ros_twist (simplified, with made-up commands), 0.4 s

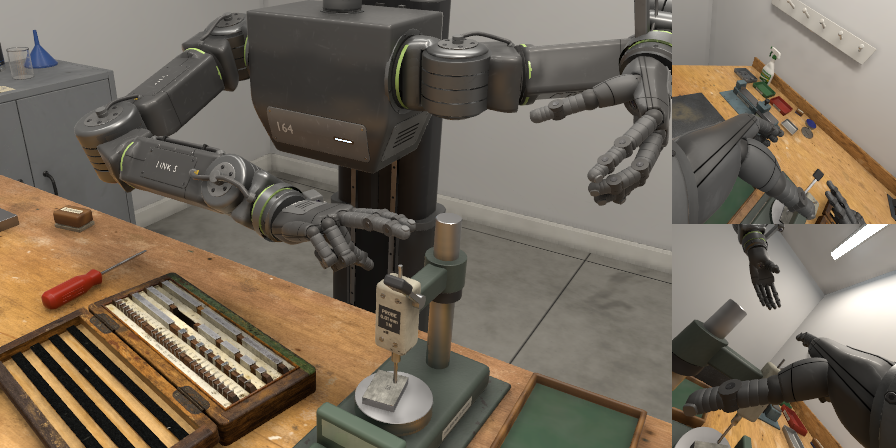R 442 304 189, 14 73 -67, 15 65 74, 81, tips 72 -22 75, 23 120 81, 4 129 86, -8 34 55, -18 33 50. L 363 456 341, 62 -66 -42, -61 -75 27, 81, tips 13 10 103, 18 -89 104, 3 -89 105, -11 -90 102, -24 -88 86. Camera 928 601 525, -74 -52 -43, -57 82 0

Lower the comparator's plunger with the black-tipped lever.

right_twist: {linear: {x: 0.004, y: 0.002, z: -0.023}, angular: {x: -0.18, y: 0.08, z: 0.05}}
right_gripper: {position: 0.081}
right_thumb: {thumb_x: 0.000, thumb_y: 0.000, thumb_z: 0.000}
right_index: {index_x: 0.000, index_y: 0.000, index_z: 0.000}
right_middle: {middle_x: 0.000, middle_y: 0.000, middle_z: 0.000}
right_ring: {ring_x: 0.000, ring_y: 0.000, ring_z: 0.000}
right_little: {little_x: 0.000, little_y: 0.000, little_z: 0.000}
left_twist: {linear: {x: 0.000, y: 0.000, z: 0.000}, angular: {x: 0.00, y: 0.00, z: 0.00}}
left_gripper: {position: 0.081}
left_thumb: {thumb_x: 0.000, thumb_y: 0.000, thumb_z: 0.000}
left_index: {index_x: 0.000, index_y: 0.000, index_z: 0.000}
left_middle: {middle_x: 0.000, middle_y: 0.000, middle_z: 0.000}
left_ring: {ring_x: 0.000, ring_y: 0.000, ring_z: 0.000}
left_little: {little_x: 0.000, little_y: 0.000, little_z: 0.000}
